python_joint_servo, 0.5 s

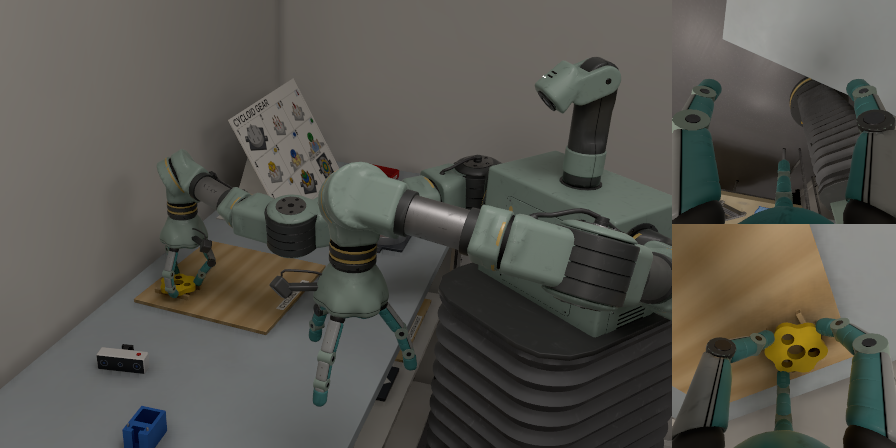R joints 83 10 80 67 60 120 89, 495 -572 34, 0 0 -100, 90 -43 0, 63, tips 0 -21 146, 42 24 147, -43 24 147. L joints 116 17 -99 75 -105 117 -71, 540 73 231, 0 0 -100, 0 -100 0, 142, tips 0 82 147, 71 -41 147, -71 -41 147. Torso joints 304. Base. Camera 1057 787 842, -51 -75 -42, -83 55 3
right.servo_j([1.455, 0.177, 1.399, 1.167, 1.040, 2.099, 1.545])
right.gripper.move(0.063)
right.move_thumb(0.000, -0.021, 0.146)
right.move_index(0.042, 0.024, 0.147)
right.move_middle(-0.043, 0.024, 0.147)
left.servo_j([2.026, 0.291, -1.727, 1.316, -1.833, 2.043, -1.246])
left.gripper.move(0.142)
left.move_thumb(0.000, 0.082, 0.147)
left.move_index(0.071, -0.041, 0.147)
left.move_middle(-0.071, -0.041, 0.147)
torso.move(0.304)
base.move(0.000, 0.000, 0.000)

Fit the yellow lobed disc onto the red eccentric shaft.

right.servo_j([1.575, 0.163, 1.398, 1.253, 0.877, 2.153, 1.437])
right.gripper.move(0.048)
right.move_thumb(0.000, -0.014, 0.143)
right.move_index(0.029, 0.017, 0.145)
right.move_middle(-0.030, 0.017, 0.145)
left.servo_j([2.026, 0.292, -1.727, 1.317, -1.833, 2.042, -1.245])
